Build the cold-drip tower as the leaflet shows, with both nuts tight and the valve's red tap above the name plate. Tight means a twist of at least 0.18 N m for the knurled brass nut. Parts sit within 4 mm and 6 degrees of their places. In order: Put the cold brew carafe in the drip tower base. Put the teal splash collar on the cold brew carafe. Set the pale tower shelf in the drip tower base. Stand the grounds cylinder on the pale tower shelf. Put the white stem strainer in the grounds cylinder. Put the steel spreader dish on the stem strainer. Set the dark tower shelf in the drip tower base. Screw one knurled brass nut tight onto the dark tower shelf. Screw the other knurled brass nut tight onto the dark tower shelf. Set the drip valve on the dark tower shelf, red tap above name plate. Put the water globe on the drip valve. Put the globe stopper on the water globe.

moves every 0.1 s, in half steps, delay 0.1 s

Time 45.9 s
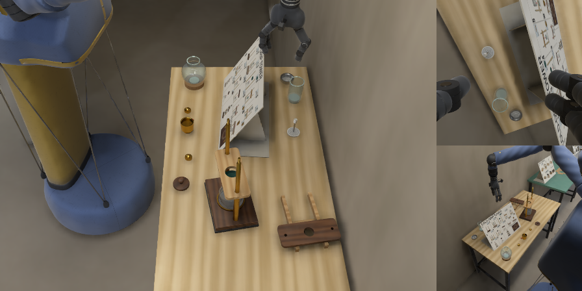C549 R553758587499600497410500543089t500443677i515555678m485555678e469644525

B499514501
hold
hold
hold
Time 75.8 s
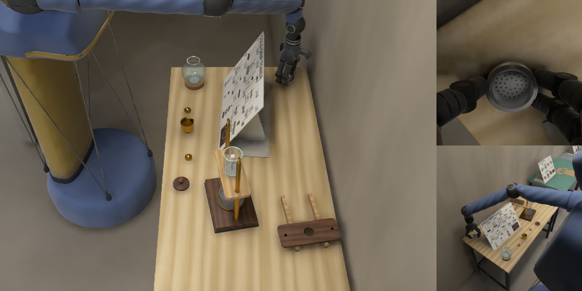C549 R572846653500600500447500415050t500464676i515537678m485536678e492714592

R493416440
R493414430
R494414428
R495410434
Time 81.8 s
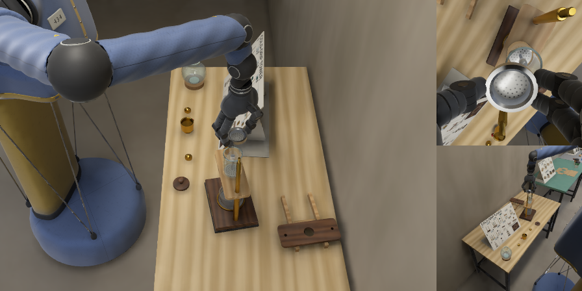C549 R512770497500600501414501448050t500464676i515537678m485536678e430652431

R488516503
R495504504
hold
hold
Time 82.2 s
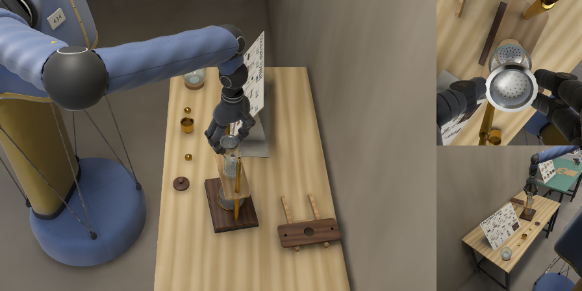C549 R508776496500600501414500449050t500464676i515537678m485536678e429653429

hold
R508504493499500502500
R516512485498500503500
R514516485
R506514492
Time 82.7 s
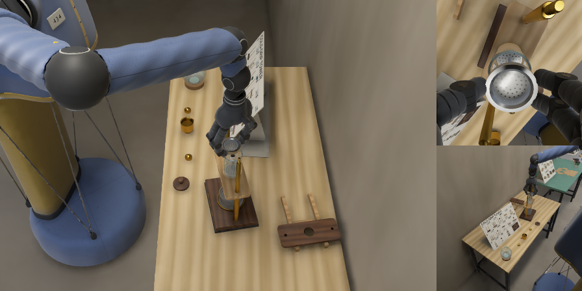C549 R510777494499600500414499449050t500464676i515537678m485536678e430654430

R500508500498500499500
R499502502
R500502503
R500502503500502500500
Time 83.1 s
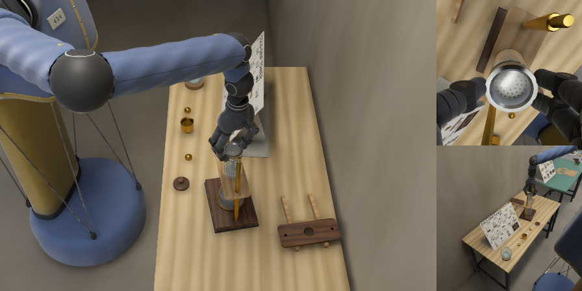C549 R511780493498600499414498449050t500464676i515537678m485536678e431656430

R499502504500514500500
R499500504498526499500
R496498502498530499500
R494498501500526500500
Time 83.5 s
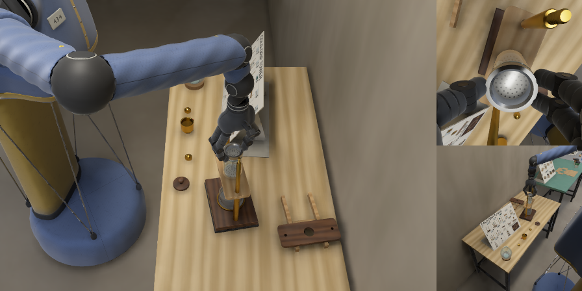C549 R511781493499600499408498460050t500464676i515537678m485536678e432658430

R496498499500504500500
R498498499500482500500
R500498503500470500500e502496504
R501500506500468500500
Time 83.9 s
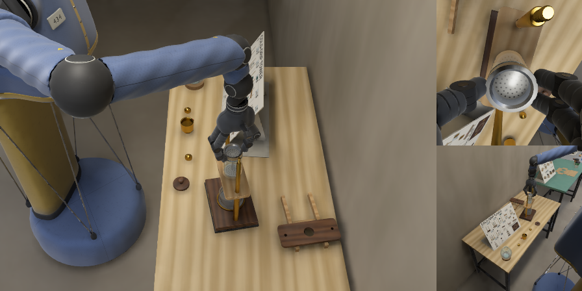C549 R511781492499600499408499462050t500464676i515537678m485536678e431658429

R498500506500468500500
R498500503500470500500
R498502503500482500500
R498504503
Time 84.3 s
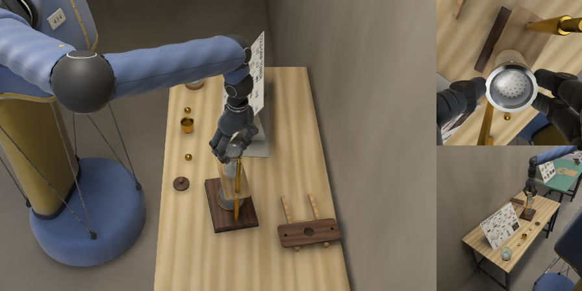C549 R511782493499600499420498441050t500464676i515537678m485536678e432657430

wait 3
Rt500514497i500487497m500487497
Rt500505499i500495499m500495499
Rt500499500i500501500m500501500
Rt500498500i500502500m500502500
Rt500497500i500503500m500503500
Rt500496500i500504500m500504500
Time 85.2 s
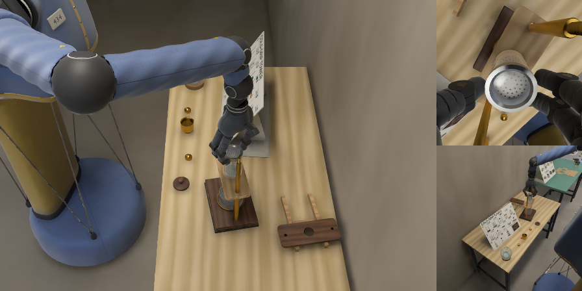C549 R511783493499600499421498439056t500461677i515539678m485539678e432657430

Rt500492500i500507500m500507500
Rt500494500i500504500m500505500
hold
Rt500499500
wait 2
R504480505500498497500e499488504
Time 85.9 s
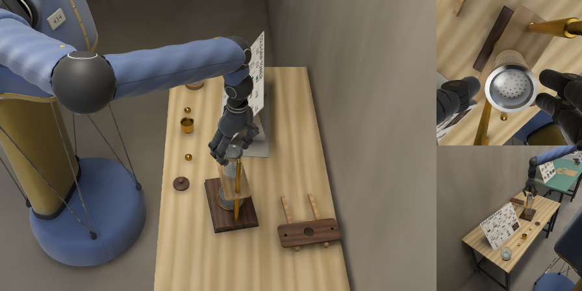C549 R511783493499600499421498439067t500455676i515544678m485544678e432657430

R511462508498496496500
R526456515496490492500
R543462522497486488500
R561468529496482482500
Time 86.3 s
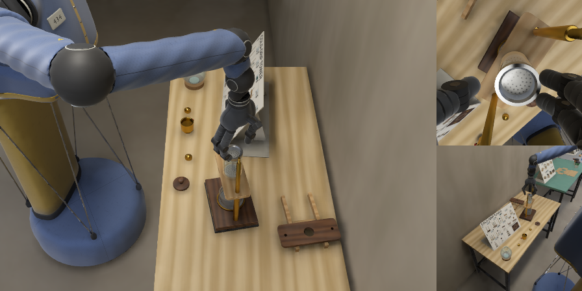C549 R515776495503600497424501434067t500455676i515544678m485544678e433652433

R573476530494478478500
R571492526494476475500
R568510516492478474500e516512509
R560536497490480473500e511526498
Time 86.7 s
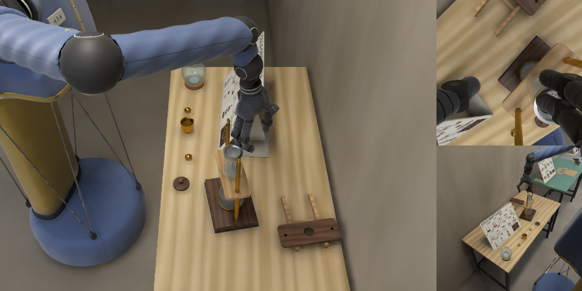C549 R531773500519598495437509423067t500455676i515544678m485544678e437651438

R554558485491478476500e510542490
R556568479492474484500e516548495
R562564477492470494500e524566495
R561564466495468504500e525578494
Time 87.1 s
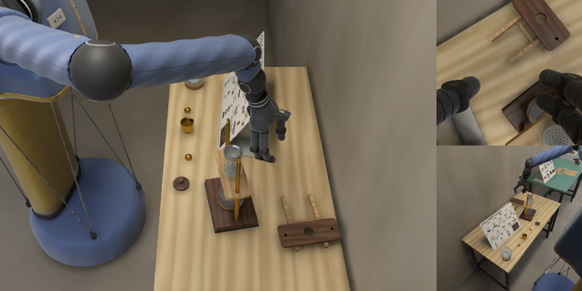C549 R545786496533594494454510412067t500455676i515544678m485544678e442661438

R555568451499468512500
R548570443500468513500
R545570441499470514500t500496500i500504500m500504500
R543570440498470516500t500488500i500513500m500513500e542566531
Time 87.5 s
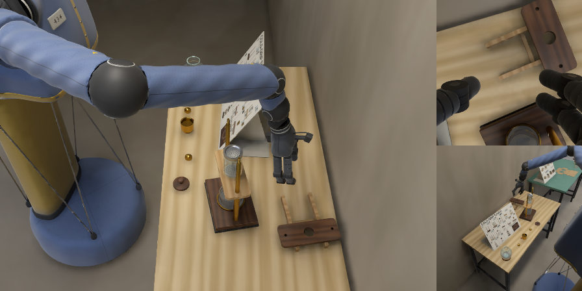C549 R557801485524597500476506403067t500454676i515544678m485544678e448673441

R543570440498470516500t500488500e547580538
R540572437498472516500e555572557
R540572440495472516500
R538570446494474515500
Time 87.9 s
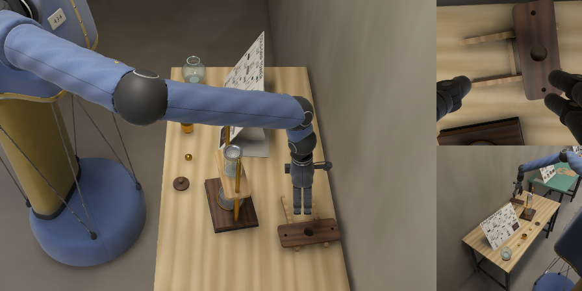C549 R565816473512599503495503400090t500443677i515555678m485556678e456684449

R535568451493476512500
R524554465494482508500
R513538480495490504500
R504518491
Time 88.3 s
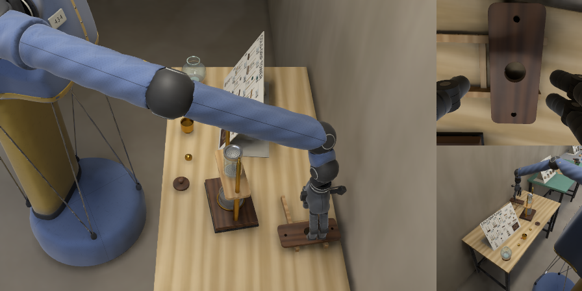C549 R573831462500600501513501401092t500442677i515556678m485556678e468698467

hold
R499496502498500499500
R498496503
R498500503
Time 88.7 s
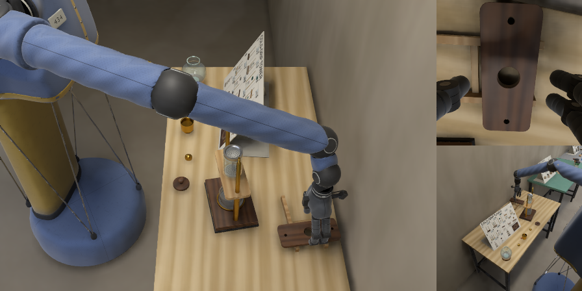C549 R574834461500600500515500401092t500442677i515556678m485557678e470701470

R496520502500498500500
R493542502500496500500
R493548502
R496540502
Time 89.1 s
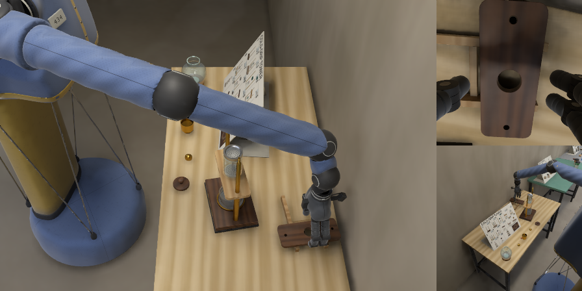C549 R573839461500600500516500401092t500442677i515556678m485557678e470704471

R498522503
hold
hold
Rt500504500i500496500m500496500
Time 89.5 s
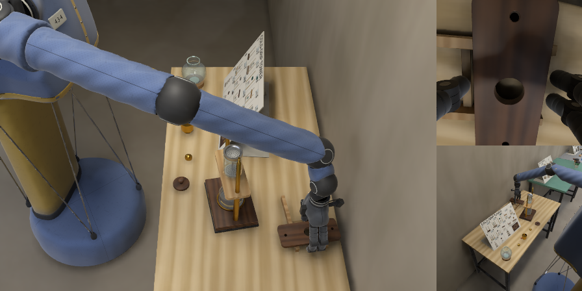C549 R573845461500600500517500401092t500442677i515556678m485557678e471709472

Rt500505500i500495500
Rt500505500i500495500m500495500
Rt500505500i500495500m500495500
R496496502t500505500i500495500m500495500
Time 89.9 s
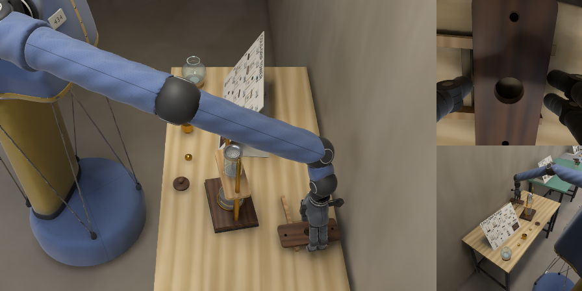C549 R573845461500600500517500401083t500447677i515552678m485553678e471709472

Rt500505500i500495500m500495500
Rt500500501i500499500m500495500
Rt500504500i500497500m500497500
Rt500515498i500489499m500490499
Rt500525495i500482497m500483497
Rt500526495i500480497m500481497
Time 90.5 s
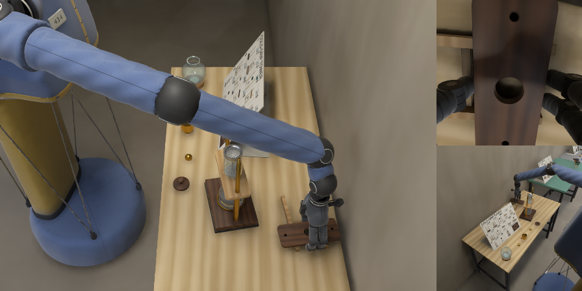C549 R573845461500600500517500401074t500452676i515548678m485548678e471709472

Rt500527495i500478497m500479497
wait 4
R496494502
hold
hold
R496496502
hold
R496492502
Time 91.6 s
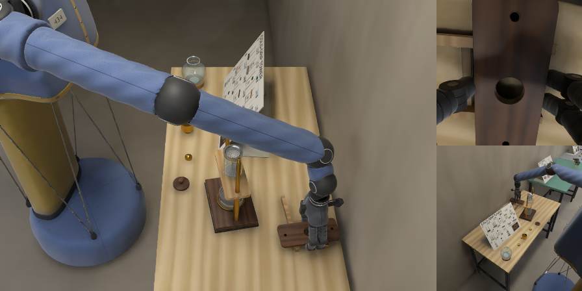C549 R573845461500600500517500401074t500452676i515548678m485548678e471709472

R494472505500504500500
R488448509500512500500
R479428514500524500500
R472416521499538502500
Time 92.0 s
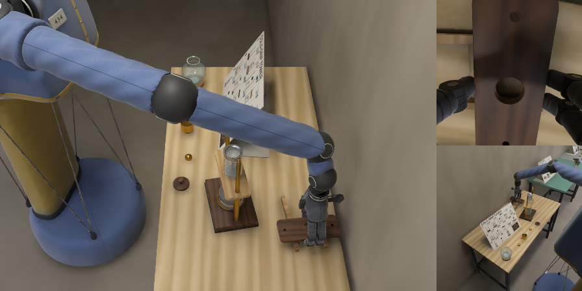C549 R571836463501600500507500400074t500452676i515548678m485548678e468700466

R464410528500548503500
R459406534502556501500
R458404536502558501500
R455404536500556503500
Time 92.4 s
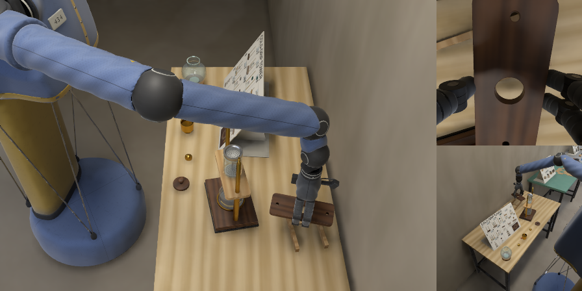C549 R563815469501600500467500406074t500452676i515548678m485548678e460686453

R455406536500552503500
R455406536500546503500
R455406536500540503500
R455406533500534503500
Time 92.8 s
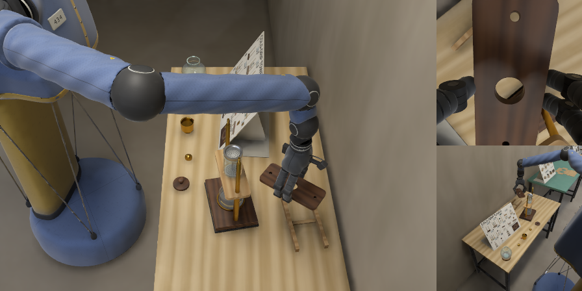C549 R554798476501600499439500421074t500452676i515548678m485548678e454679446

R455404533502538504500e476442489
R452406534502546504500e476422499
R446408535500550503500e472426497
R442412534500552503500e468432493
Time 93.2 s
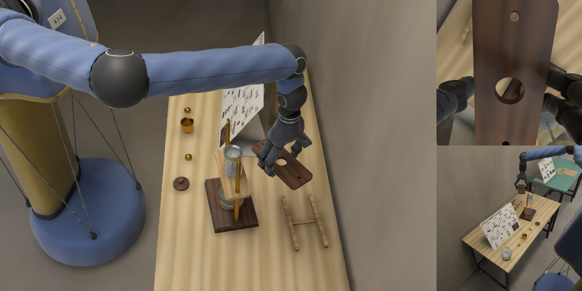C549 R544778482501600499417501444074t500452676i515548678m485548678e446665442

R439420531500546503500e466434495
R438432529500540503500e466440495
R449456524500530503500e476454499
R464478518500520503500e487476500
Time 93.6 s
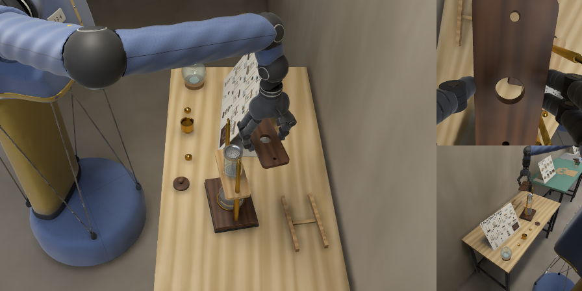C549 R532762489501600499403501475074t500452676i515548678m485548678e437649439

R482492511500510503500e497496500
Re503504502
hold
hold
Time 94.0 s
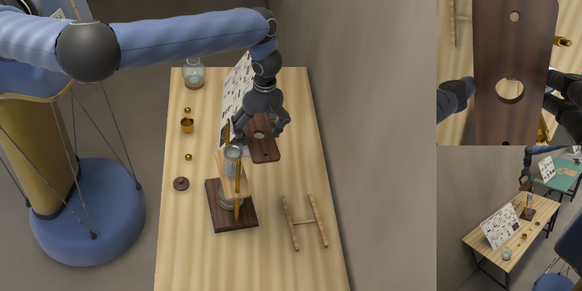C549 R528761490500600499402500481074t500452676i515548678m485548678e435645439

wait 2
R499498504
R499498504
hold
R498496503
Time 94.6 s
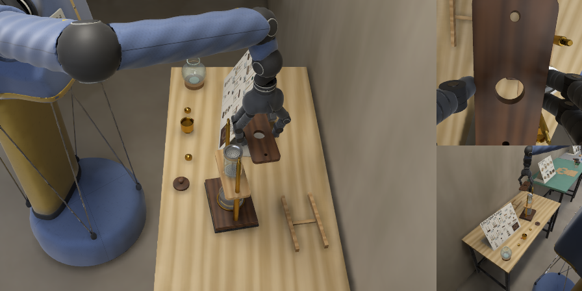C549 R528761490500600499402500481074t500452676i515548678m485548678e435645439

hold
hold
R479498504
R460498507
R447498507
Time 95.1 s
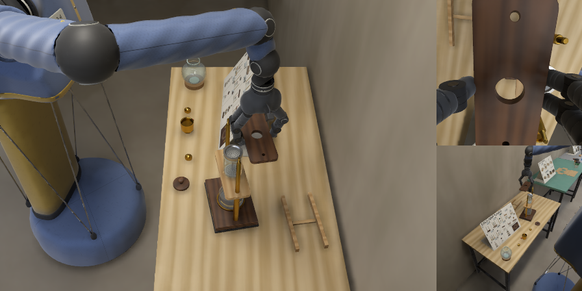C549 R526761491500600499402500481074t500452676i515548678m485548678e434645438

R443498509
R444498511502500501500
R451500508e475502476
R464504505e482500484
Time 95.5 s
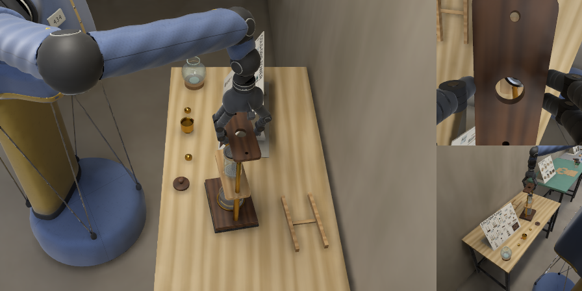C549 R514761492501600500402501481074t500452676i515548678m485548678e428646432

R478508506
R489508504
R498506503
R500502503
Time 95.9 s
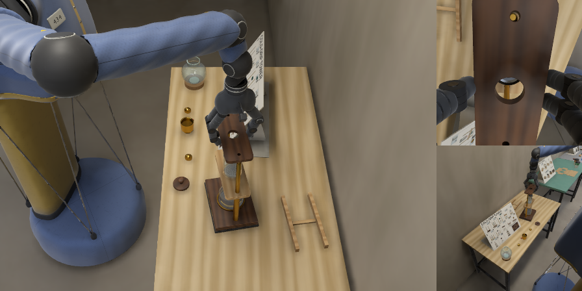C549 R510764492500600500402500481074t500452676i515548678m485548678e425646430

R500500503
R498500503
R496498505
R496496505
